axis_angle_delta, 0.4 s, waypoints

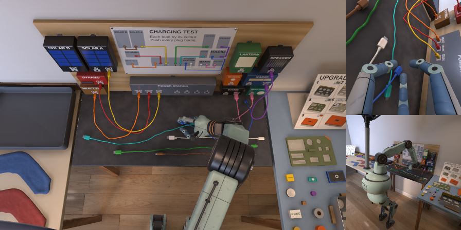R 534 16 814, 23 78 -58, 92 3 40, 31, tips 0 -24 146, 20 12 147, -20 12 147. Base. Camera 172 38 1877, 35 3 -94, 9 -100 1

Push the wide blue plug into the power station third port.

position: 0.6 0.0 0.1; rotation: 0.00 0.00 1.00 1.8; gripper: 3.1; index: 0.0 0.0 0.0; middle: 0.0 0.0 0.0
